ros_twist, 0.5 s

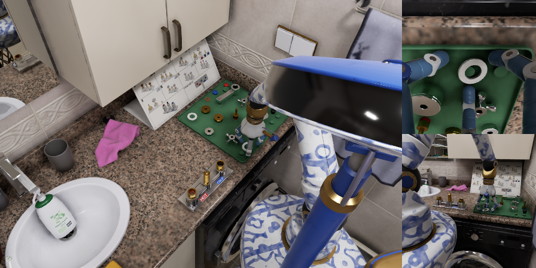R 473 28 22, 0 0 -100, -7 100 0, 56, tips 0 -36 146, 31 18 147, -31 18 147. Base. Camera -260 428 1071, 61 -17 -77, -26 -97 1

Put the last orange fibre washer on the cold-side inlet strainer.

twist: {linear: {x: -0.079, y: -0.019, z: 0.000}, angular: {x: 0.00, y: 0.00, z: 0.00}}
gripper: {position: 0.056}
thumb: {thumb_x: 0.000, thumb_y: 0.000, thumb_z: 0.000}
index: {index_x: 0.000, index_y: 0.000, index_z: 0.000}
middle: {middle_x: 0.000, middle_y: 0.000, middle_z: 0.000}
cmd_vel: {linear: {x: 0.000, y: 0.000}, angular: {z: 0.000}}
